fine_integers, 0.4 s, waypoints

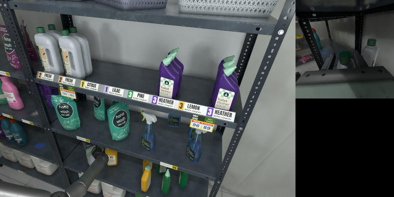R 606 -176 255, 52 85 -10, 85 -52 1, 56. Base. Camera -144 -858 1240, 80 26 -54, 33 -94 3
60610,-17612,25467,-16954,-9564,-15355,5587,0,0,0

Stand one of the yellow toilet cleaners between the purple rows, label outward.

57465,-20504,26069,-17392,-9486,-14828,5587,5,-17,0
